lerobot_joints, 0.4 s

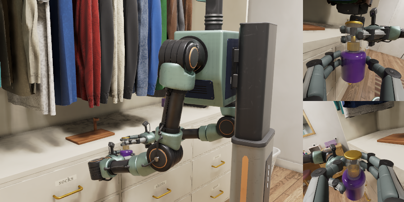R joints -12 -6 91 90 -60 1, 465 -7 835, 50 86 -1, 84 -49 -23, 26, tips 0 -23 144, 12 20 145, -12 21 145. L joints 2 1 71 87 -80 -10, 451 8 782, 16 -98 -11, -98 -17 11, 53, tips 0 34 145, 12 -36 147, -12 -35 146. Torso joints 695. Base. Camera -339 1066 1298, 51 -83 -20, -85 -52 0
{"right_j1.pos": -11.5, "right_j2.pos": -5.6, "right_j3.pos": 91.0, "right_j4.pos": 89.7, "right_j5.pos": -60.3, "right_j6.pos": 0.9, "right_grip.pos": 21, "right_thumb_x.pos": 0.0, "right_thumb_y.pos": -22.5, "right_thumb_z.pos": 143.8, "right_index_x.pos": 11.5, "right_index_y.pos": 20.4, "right_index_z.pos": 145.4, "right_middle_x.pos": -11.5, "right_middle_y.pos": 21.0, "right_middle_z.pos": 145.4, "left_j1.pos": 2.3, "left_j2.pos": 0.6, "left_j3.pos": 71.2, "left_j4.pos": 87.3, "left_j5.pos": -79.6, "left_j6.pos": -9.7, "left_grip.pos": 42, "left_thumb_x.pos": 0.0, "left_thumb_y.pos": 34.4, "left_thumb_z.pos": 144.7, "left_index_x.pos": 11.5, "left_index_y.pos": -36.0, "left_index_z.pos": 146.7, "left_middle_x.pos": -11.5, "left_middle_y.pos": -35.5, "left_middle_z.pos": 146.1, "t1.pos": 695.1, "forward.pos": 0.0, "left.pos": 0.0, "turn_left.pos": 0.0}

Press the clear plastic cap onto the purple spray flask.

{"right_j1.pos": -11.4, "right_j2.pos": -5.7, "right_j3.pos": 87.7, "right_j4.pos": 90.3, "right_j5.pos": -60.1, "right_j6.pos": -1.8, "right_grip.pos": 8, "right_thumb_x.pos": 0.0, "right_thumb_y.pos": 11.3, "right_thumb_z.pos": 125.8, "right_index_x.pos": 11.5, "right_index_y.pos": -6.9, "right_index_z.pos": 133.5, "right_middle_x.pos": -11.5, "right_middle_y.pos": -6.4, "right_middle_z.pos": 133.5, "left_j1.pos": 2.3, "left_j2.pos": 0.3, "left_j3.pos": 72.3, "left_j4.pos": 87.8, "left_j5.pos": -79.8, "left_j6.pos": -9.5, "left_grip.pos": 30, "left_thumb_x.pos": 0.0, "left_thumb_y.pos": -3.5, "left_thumb_z.pos": 129.1, "left_index_x.pos": 11.5, "left_index_y.pos": -1.9, "left_index_z.pos": 136.1, "left_middle_x.pos": -11.5, "left_middle_y.pos": -2.4, "left_middle_z.pos": 136.0, "t1.pos": 695.1, "forward.pos": 0.1, "left.pos": 0.2, "turn_left.pos": 0.0}
